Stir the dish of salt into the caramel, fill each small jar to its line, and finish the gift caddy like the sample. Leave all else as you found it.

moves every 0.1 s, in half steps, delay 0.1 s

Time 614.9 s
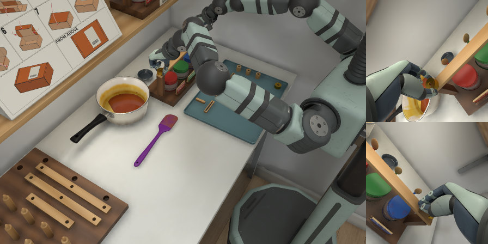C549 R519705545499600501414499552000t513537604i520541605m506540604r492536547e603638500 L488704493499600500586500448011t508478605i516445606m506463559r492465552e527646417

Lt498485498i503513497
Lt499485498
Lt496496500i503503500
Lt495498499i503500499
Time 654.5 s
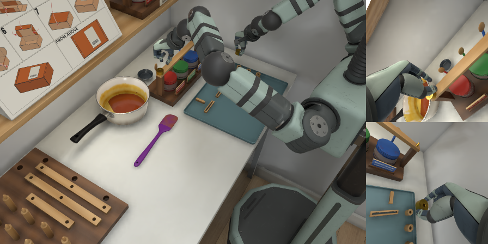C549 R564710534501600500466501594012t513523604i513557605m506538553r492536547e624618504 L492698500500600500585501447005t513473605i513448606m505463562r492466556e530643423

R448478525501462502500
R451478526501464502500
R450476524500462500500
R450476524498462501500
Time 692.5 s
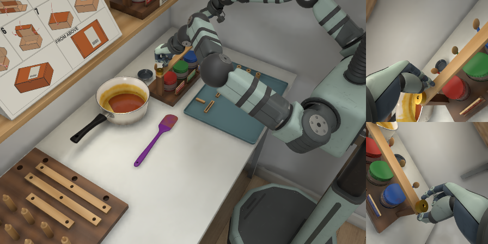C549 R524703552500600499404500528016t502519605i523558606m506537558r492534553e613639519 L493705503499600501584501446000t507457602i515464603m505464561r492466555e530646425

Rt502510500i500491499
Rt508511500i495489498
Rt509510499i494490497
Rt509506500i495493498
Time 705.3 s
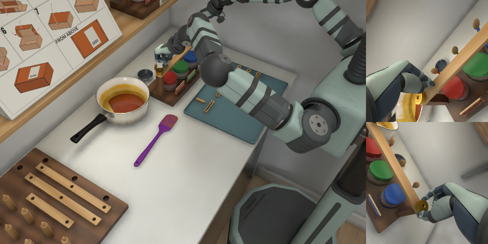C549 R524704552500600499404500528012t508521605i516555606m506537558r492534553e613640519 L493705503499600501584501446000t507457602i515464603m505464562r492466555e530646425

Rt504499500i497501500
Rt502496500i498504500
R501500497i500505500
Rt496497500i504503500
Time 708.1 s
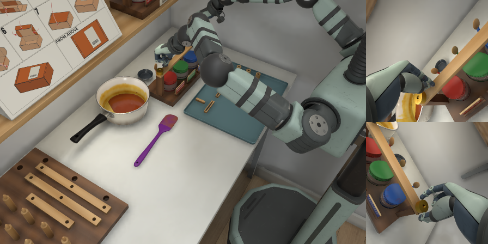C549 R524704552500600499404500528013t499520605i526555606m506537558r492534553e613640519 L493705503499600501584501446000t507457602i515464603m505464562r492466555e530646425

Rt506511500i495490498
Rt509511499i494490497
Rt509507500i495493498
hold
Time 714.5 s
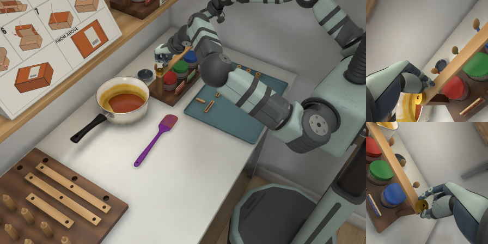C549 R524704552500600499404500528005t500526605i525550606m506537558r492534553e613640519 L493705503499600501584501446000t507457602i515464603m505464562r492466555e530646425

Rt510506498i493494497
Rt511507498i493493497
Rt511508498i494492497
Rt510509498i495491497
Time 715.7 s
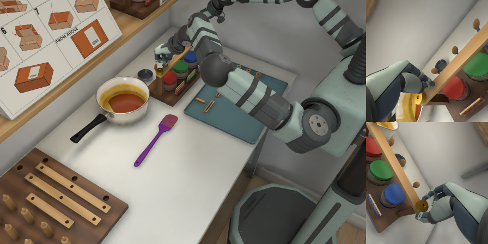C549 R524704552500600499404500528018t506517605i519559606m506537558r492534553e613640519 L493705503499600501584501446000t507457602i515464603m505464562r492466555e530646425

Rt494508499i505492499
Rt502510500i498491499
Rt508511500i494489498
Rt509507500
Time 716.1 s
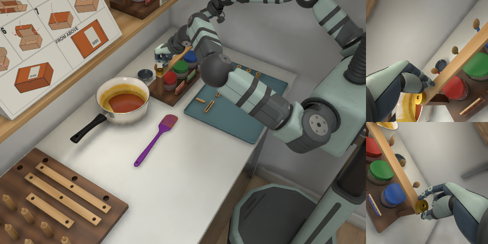C549 R524704552500600499404500528005t498526605i526550605m506537558r492534553e613640519 L493705503499600501584501446000t507457602i515464603m505464562r492466555e530646425

Rt509506500i495493498
Rt509505499i495493497
Rt509505499i494494497
Rt510506499i493494497
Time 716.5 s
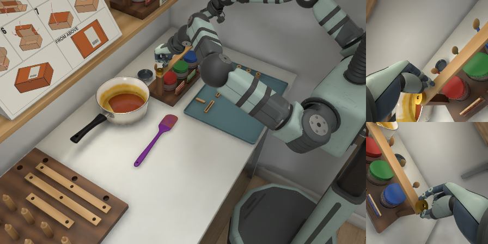C549 R524704552500600499404500528006t501525605i524551606m506537558r492534553e613640519 L493705503499600501584501446000t507457602i515464603m505464562r492466555e530646425

Rt511506498i493494497
Rt511507498i493493497
Rt511509497
Ri496491497
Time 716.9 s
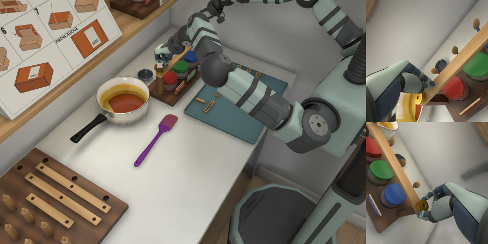C549 R524704552500600499404500528011t506522605i518554606m506537558r492534553e613640519 L493705503499600501584501446000t507457602i515464603m505464562r492466555e530646425

Rt504500500i497500500
Rt502497500i498503500
Rt502496500i500505500
Rt499497500i503503500
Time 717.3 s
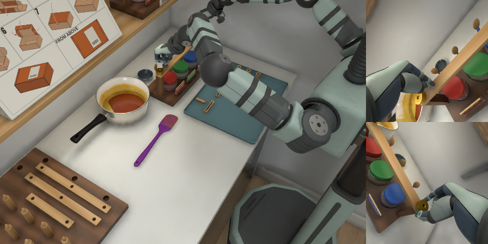C549 R524704552500600499404500528015t512519605i512557606m506537558r492534553e613640519 L493705503499600501584501446000t507457602i515464603m505464562r492466555e530646425

Rt493499500i508501500
Rt487503500i512497500
Rt486507500i513494500
Rt491508500i508493500
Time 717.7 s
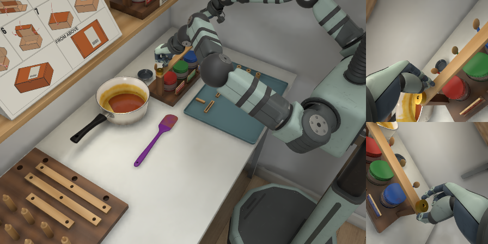C549 R524704552500600499404500528017t503518605i522558606m506537558r492534553e613640519 L493705503499600501584501446000t507457602i515464603m505464562r492466555e530646425

Rt499509500i501491499
Rt506511500i495489498
Rt508511499i493489497
Rt509506500i495493498
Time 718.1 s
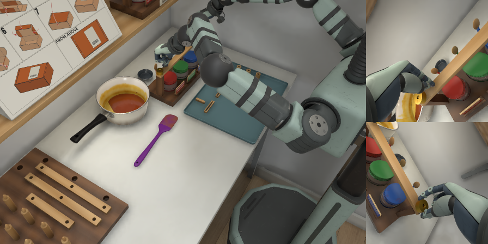C549 R524704552500600499404500528004t499526605i526550606m506537558r492534553e613640519 L493705503499600501584501446000t507457602i515464603m505464562r492466555e530646425

hold
Rt509505499i495493497
Rt510505499i494494497
Rt511506498i493494497
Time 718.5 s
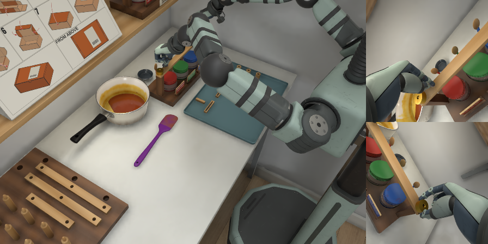C549 R524704552500600499404500528006t501525605i524551606m506537558r492534553e613640519 L493705503499600501584501446000t507457602i515464603m505464562r492466555e530646425

Rt511507498i493493497
Rt511508498i494492498
Rt510509497i495491497
hold
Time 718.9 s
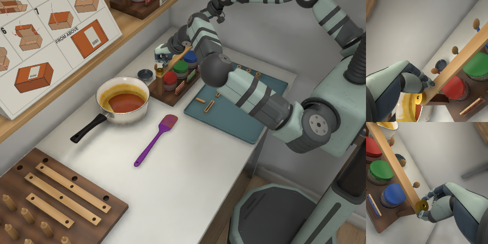C549 R524704552500600499404500528012t508521605i516555606m506537558r492534553e613640519 L493705503499600501584501446000t507457602i515464603m505464562r492466555e530646425

Rt504499500i498502500
Rt501496500i499505500
Rt500496500i501505500
Rt494498500i505502500
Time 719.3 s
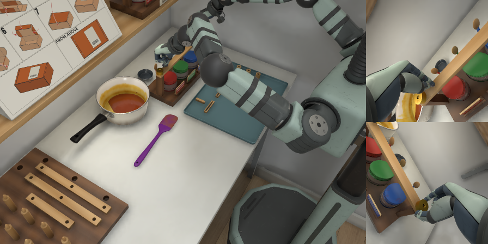C549 R524704552500600499404500528016t512518605i513558606m506537558r492534553e613640519 L493705503499600501584501446000t507457602i515464603m505464562r492466555e530646425

Rt489501500i511498500
Rt486506500i514494500
Rt489508500i511493500
Rt496509500i504492499
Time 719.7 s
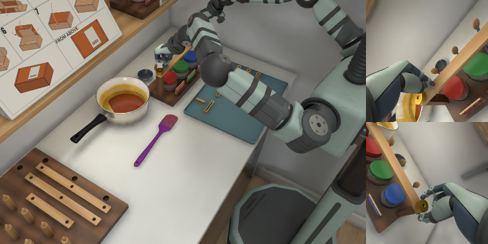C549 R524704552500600499404500528014t500520605i525556606m506537558r492534553e613640519 L493705503499600501584501446000t507457602i515464603m505464562r492466555e530646425

Rt504510499i497490498
Rt508511499i493489497
Rt509506500i494492498
Ri495493498
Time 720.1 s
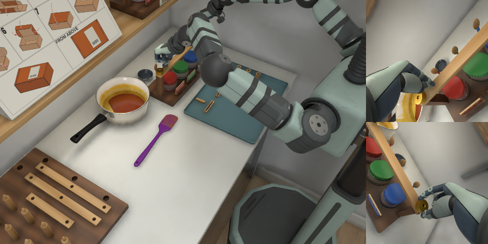C549 R524704552500600499404500528004t499527605i526550605m506537558r492534553e613640519 L493705503499600501584501446000t507457602i515464603m505464562r492466555e530646425

Rt509505500i495493498
Rt509506499i494494497
Rt511506498i494494497
Rt511507498i493493497
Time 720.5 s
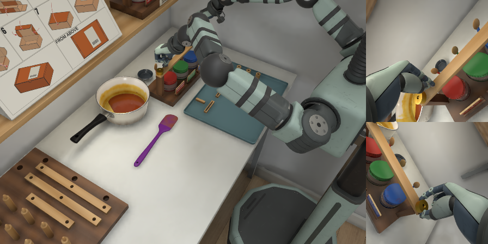C549 R524704552500600499404500528007t501525605i523551606m506537558r492534553e613640519 L493705503499600501584501446000t507457602i515464603m505464562r492466555e530646425

Rt511508498i494493497
Rt511509498i495492497
Ri496491497
Rt505500500i497501500
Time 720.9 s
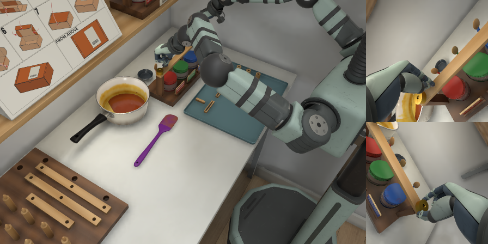C549 R524704552500600499404500528012t509521605i515555606m506537558r492534553e613640519 L493705503499600501584501446000t507457602i515464603m505464562r492466555e530646425

Rt502497499i498503500
Rt501496499i500505500
Rt497497500i503503500
Rt491499500i509500500
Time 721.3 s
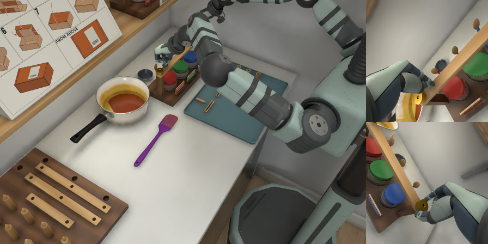C549 R524704552500600499404500528017t512518604i513559606m506537558r492534553e613640519 L493705503499600501584501446000t507457602i515464603m505464562r492466555e530646425

Rt486504500i513496500
Rt486507500i513493500
Rt493508500i507492500
Rt501510500i499491499
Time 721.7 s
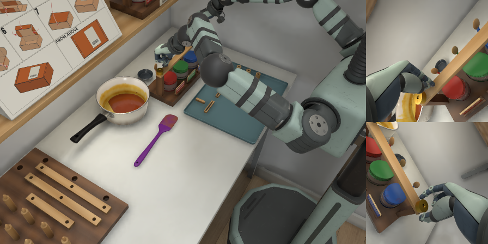C549 R524704552500600499404500528015t499519605i525556606m506537558r492534553e613640519 L493705503499600501584501446000t507457602i515464603m505464562r492466555e530646425

Rt507511500i494489498
Rt508510499i493490497
Rt509506500i495493498
hold
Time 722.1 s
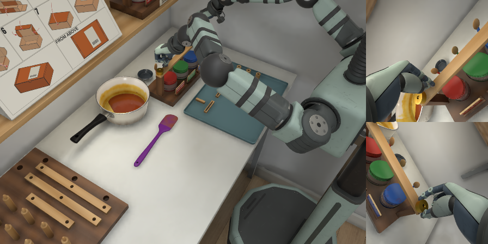C549 R524704552500600499404500528004t499527605i525550606m506537558r492534553e613640519 L493705503499600501584501446000t507457602i515464603m505464562r492466555e530646425

R502500499t510505499i495494497
Rt510506499i494494497
Rt511506498i493494497
Rt511507498i493493497
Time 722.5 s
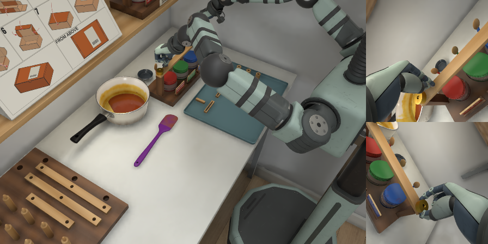C549 R524704552500600499404500528008t502524605i522553606m506537558r492534553e613640519 L493705503499600501584501446000t507457602i515464603m505464562r492466555e530646425

Rt511508497i494492497
Rt510510497i496491497
hold
Rt503498500i498502500
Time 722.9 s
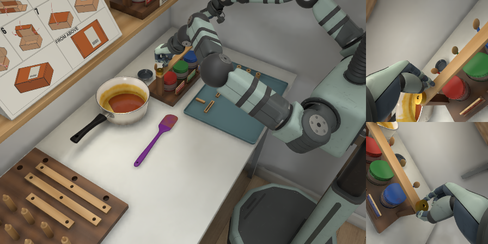C549 R524704552500600499404500528013t510521605i514555606m506537558r492534553e613640519 L493705503499600501584501446000t507457602i515464603m505464562r492466555e530646425

Rt502496500i499505500
Rt499496500i501505500
Rt493498500i506502500
Rt488502500i512498500
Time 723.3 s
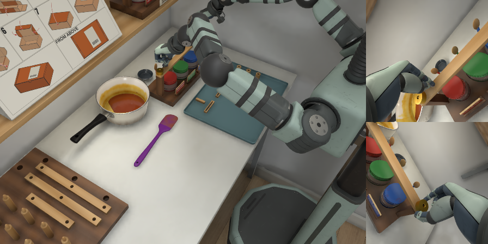C549 R524704552500600499404500528018t512517605i513560606m506537558r492534553e613640519 L493705503499600501584501446000t507457602i515464603m505464562r492466555e530646425

Rt486506500i514494500
Rt490508500i510492500
Rt497509500i502492499
Rt505511499i496490498
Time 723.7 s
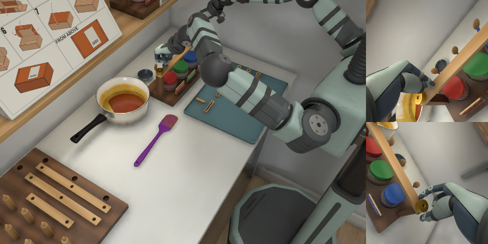C549 R524704552500600499404500528011t497522605i528553606m506537558r492534553e613640519 L493705503499600501584501446000t507457602i515464603m505464562r492466555e530646425

Rt508511499i493489497
Rt509506500i495492498
Ri495493498
Rt509505500i495494498
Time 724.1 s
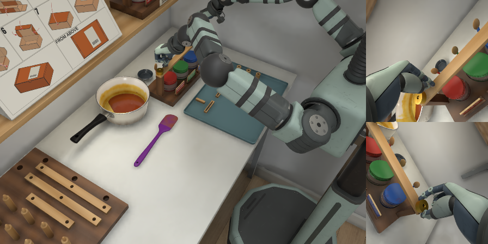C549 R524704552500600499404500528004t500526605i525550605m506537558r492534553e613640519 L493705503499600501584501446000t507457602i515464603m505464562r492466555e530646425

Rt510505499i494494497
Rt511506498i494494497
Rt511507498i493493497
Rt511508498
